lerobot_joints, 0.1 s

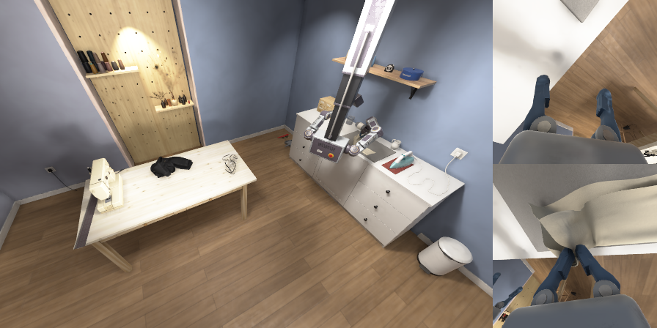R joints 131 27 50 73 67 -44 -16, 482 -216 135, 12 22 -97, -43 -87 -25, 2. L joints 132 -10 19 60 22 -70 -92, 500 92 123, 0 0 -100, -100 2 0, 72. Torso joints 399. Base. Camera -1664 -239 1303, 59 44 -68, 60 -80 0
{"right_j1.pos": 130.9, "right_j2.pos": 27.2, "right_j3.pos": 50.5, "right_j4.pos": 73.3, "right_j5.pos": 66.7, "right_j6.pos": -44.2, "right_j7.pos": -16.2, "right_grip.pos": 3, "left_j1.pos": 132.1, "left_j2.pos": -10.3, "left_j3.pos": 19.2, "left_j4.pos": 60.2, "left_j5.pos": 22.1, "left_j6.pos": -69.9, "left_j7.pos": -91.7, "left_grip.pos": 99, "t1.pos": 399.5, "forward.pos": 0.0, "left.pos": 0.0, "turn_left.pos": 0.0}

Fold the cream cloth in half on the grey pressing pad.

{"right_j1.pos": 134.7, "right_j2.pos": 39.3, "right_j3.pos": 51.3, "right_j4.pos": 80.8, "right_j5.pos": 65.7, "right_j6.pos": -42.6, "right_j7.pos": -18.5, "right_grip.pos": 6, "left_j1.pos": 132.1, "left_j2.pos": -10.4, "left_j3.pos": 19.1, "left_j4.pos": 60.2, "left_j5.pos": 22.1, "left_j6.pos": -69.9, "left_j7.pos": -91.7, "left_grip.pos": 99, "t1.pos": 399.5, "forward.pos": 0.0, "left.pos": -0.1, "turn_left.pos": 0.0}
